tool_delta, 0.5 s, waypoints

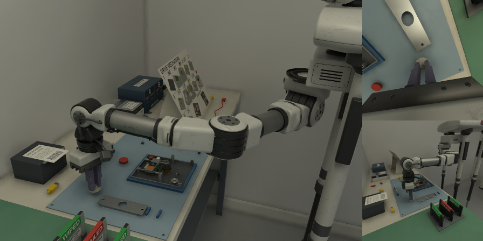R -236 550 741, 0 100 -1, -58 -1 -82, 12. Base. Camera 584, 1 42 91, 100 -3 0

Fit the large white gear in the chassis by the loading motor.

R568412467501500421488
